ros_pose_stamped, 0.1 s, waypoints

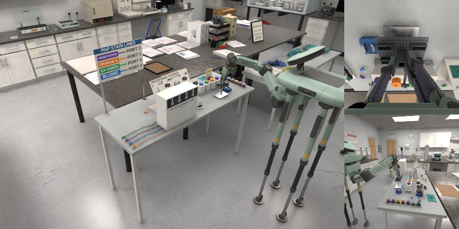R 733 130 1046, 24 3 -97, -6 100 1, 22. Base. Camera -598 1728 2023, 66 -50 -55, -61 -79 -1
pose: {position: {x: 0.7334, y: 0.1298, z: 1.0459}, orientation: {x: -0.029, y: 0.992, z: 0.011, w: 0.122}}
gripper: {position: 0.0217}
base: {forward: 0.0000, left: 0.0000, turn_left: 0.000}

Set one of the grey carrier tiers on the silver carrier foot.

pose: {position: {x: 0.7334, y: 0.1298, z: 0.9859}, orientation: {x: -0.031, y: 0.993, z: 0.004, w: 0.118}}
gripper: {position: 0.0002}
